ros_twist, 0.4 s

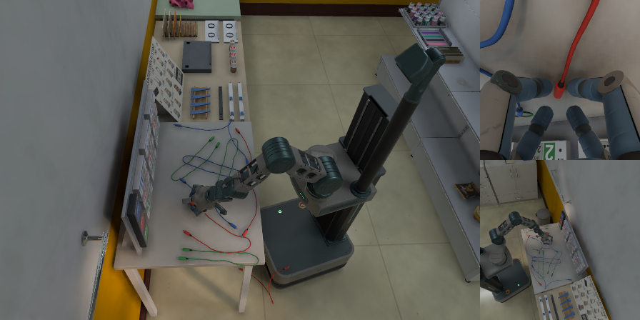R 623 -51 828, 40 -45 -80, 91 5 42, 31, tips 0 -26 157, 25 0 157, 0 25 157, -26 0 157. Base. Camera 750 764 2189, -23 -57 -79, -94 33 4

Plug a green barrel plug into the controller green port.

twist: {linear: {x: 0.001, y: 0.008, z: 0.031}, angular: {x: 0.01, y: 0.01, z: 0.01}}
gripper: {position: 0.034}
thumb: {thumb_x: 0.000, thumb_y: 0.000, thumb_z: 0.000}
index: {index_x: 0.000, index_y: 0.000, index_z: 0.000}
middle: {middle_x: 0.000, middle_y: 0.000, middle_z: 0.000}
ring: {ring_x: 0.000, ring_y: 0.000, ring_z: 0.000}
cmd_vel: {linear: {x: 0.000, y: 0.000}, angular: {z: 0.000}}
